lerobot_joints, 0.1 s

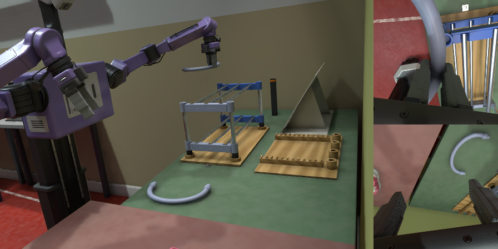R joints 91 81 121 126 -39 -113 51, 422 -273 370, 32 22 -92, -56 83 0, 94. L joints 153 77 42 55 -36 -137 -85, 399 696 354, 0 0 -100, 94 -35 0, 21. Torso joints 831. Base. Camera 1081 -940 543, -46 85 -27, 89 44 -12
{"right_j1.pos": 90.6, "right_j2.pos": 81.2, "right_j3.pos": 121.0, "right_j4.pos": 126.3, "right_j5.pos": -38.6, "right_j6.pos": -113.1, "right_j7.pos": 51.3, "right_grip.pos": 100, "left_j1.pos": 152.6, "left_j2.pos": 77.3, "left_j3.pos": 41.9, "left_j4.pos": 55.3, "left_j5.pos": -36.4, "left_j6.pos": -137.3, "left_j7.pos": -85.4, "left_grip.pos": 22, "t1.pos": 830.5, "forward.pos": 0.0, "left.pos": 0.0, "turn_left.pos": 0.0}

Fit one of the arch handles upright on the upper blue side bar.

{"right_j1.pos": 90.5, "right_j2.pos": 81.3, "right_j3.pos": 121.0, "right_j4.pos": 126.3, "right_j5.pos": -38.6, "right_j6.pos": -113.1, "right_j7.pos": 51.1, "right_grip.pos": 100, "left_j1.pos": 153.4, "left_j2.pos": 77.6, "left_j3.pos": 42.2, "left_j4.pos": 55.5, "left_j5.pos": -37.2, "left_j6.pos": -135.2, "left_j7.pos": -83.0, "left_grip.pos": 0, "t1.pos": 830.6, "forward.pos": 0.0, "left.pos": 0.0, "turn_left.pos": 0.0}
